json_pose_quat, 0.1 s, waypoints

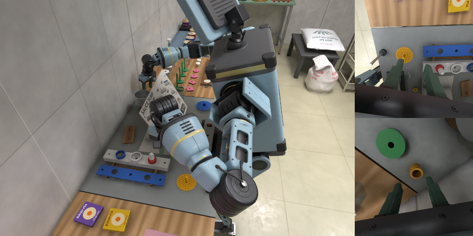R 610 -311 72, 18 -10 -98, 50 87 0, 46. L 259 403 279, 0 0 -100, 97 -24 0, 39. Base. Camera 78 936 916, 20 -74 -64, -97 -23 -3
{"right": {"position": [0.610, -0.311, 0.072], "rotation": [0.101, 0.256, 0.961, -0.026], "gripper": 0.046}, "left": {"position": [0.259, 0.403, 0.279], "rotation": [0.002, 0.789, 0.615, 0.000], "gripper": 0.039}, "base": [0.000, 0.000, 0.000]}

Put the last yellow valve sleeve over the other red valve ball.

{"right": {"position": [0.614, -0.309, 0.058], "rotation": [0.098, 0.258, 0.961, -0.026]}, "left": {"position": [0.260, 0.403, 0.279], "rotation": [0.001, 0.791, 0.612, -0.003]}}
